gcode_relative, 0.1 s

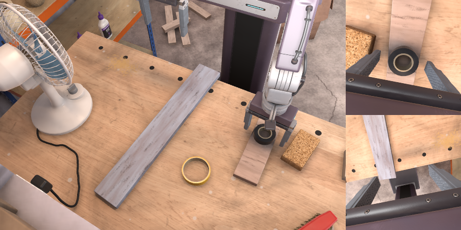R 396 -92 247, 0 0 -100, 0 -100 0, 110. L 477 272 36, 0 0 -100, -6 -100 0, 101. Camera 960 320 840, -43 -34 -84, -50 86 -9

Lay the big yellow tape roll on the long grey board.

T2 G91 G1 X0.0 Y0.0 Z0.0 A0.0 B0.0 C0.0 S109.7
